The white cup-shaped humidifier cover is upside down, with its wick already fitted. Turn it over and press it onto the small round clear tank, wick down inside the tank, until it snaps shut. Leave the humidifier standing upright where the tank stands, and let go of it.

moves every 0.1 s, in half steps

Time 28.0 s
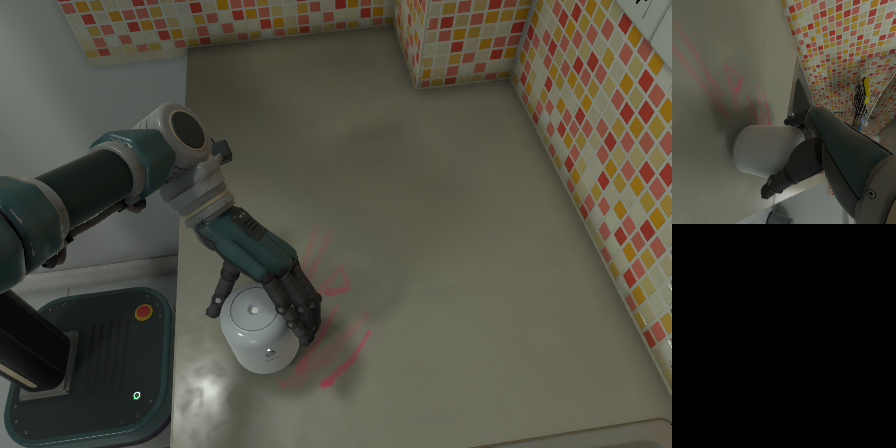C556 R475639311490582444598499481096t515487623i521604625m504607626r488606621l472605602e426558276

R499484492555550481500
R496486491554550478500
R493490490551550472500
R491496491549550467500
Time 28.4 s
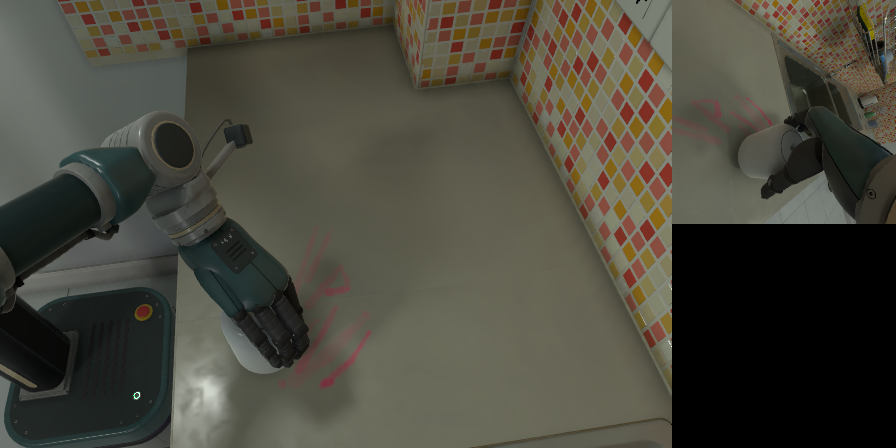C556 R475637310494599488582498442096t515487623i521604625m504607626r488606621l472605602e418559265

R490500493547550463500
R490502493543550460500
R489504496539550456500
R488506499533550452500
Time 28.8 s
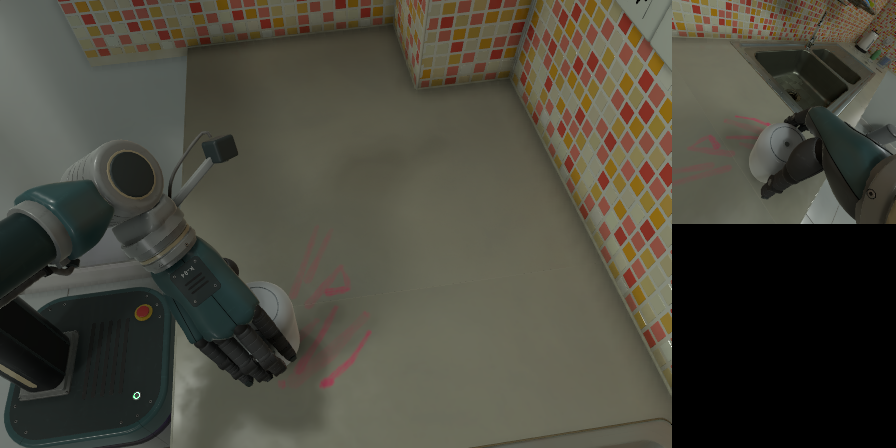C556 R474638310524596514556498417096t515487623i521604625m504607626r488606621l472605602e410564257

R487508501529548452500
R487508501525544453500
R492506501517532466500
R495502502510518482500
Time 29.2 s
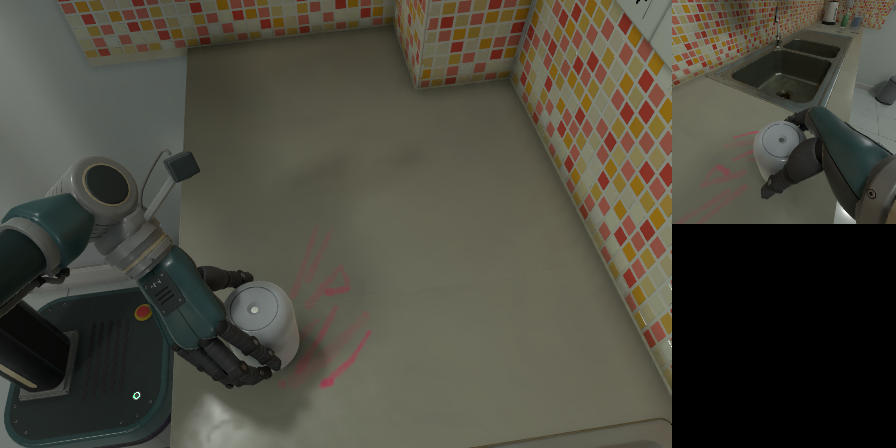C556 R473639310553583517531499405096t515487623i521604625m504607626r488606621l472605602e408570257

R497500503504506494500i500502499
R497500503501502497500
hold
hold
Rt500504501i500502499m500497499r500496500l500498501
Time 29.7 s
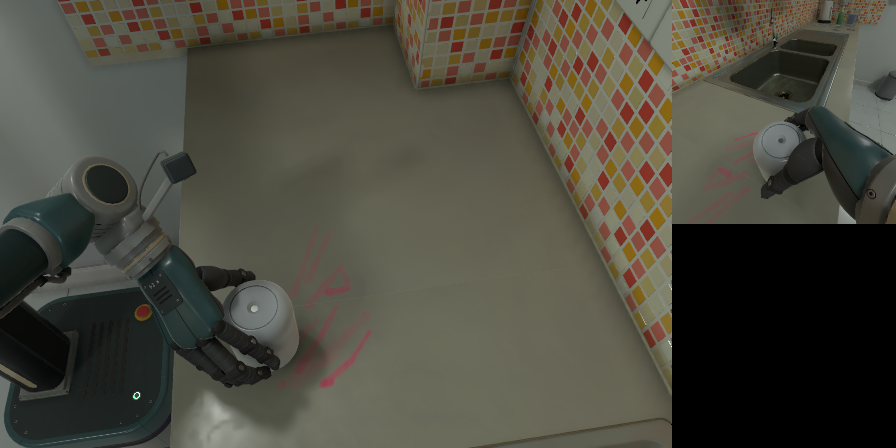C556 R473639310555582517529500404096t515488623i521603625m504606626r488606621l472605602e409571257

Rt500506502i500501500m500495500r500494500l500496502
Rr500494500l500497502
Rt500507500m500495500r500494500
Rt500501500m500496500r500494500
